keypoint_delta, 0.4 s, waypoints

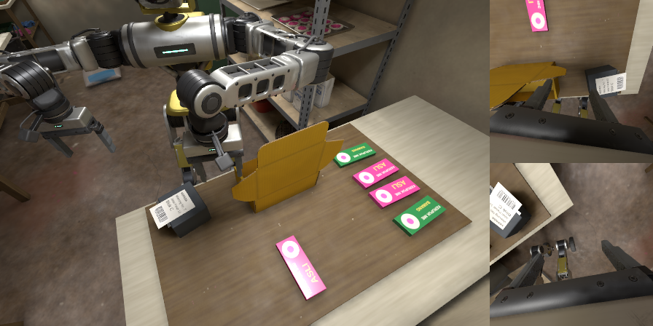R -456 423 426, 0 100 0, -100 0 -9, 110. L -83 407 314, 0 100 1, -99 0 -14, 71. Base. Camera 662, -5 77 64, 100 7 0

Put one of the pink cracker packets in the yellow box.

R500500500 L628511467521506480494494552 B500500500
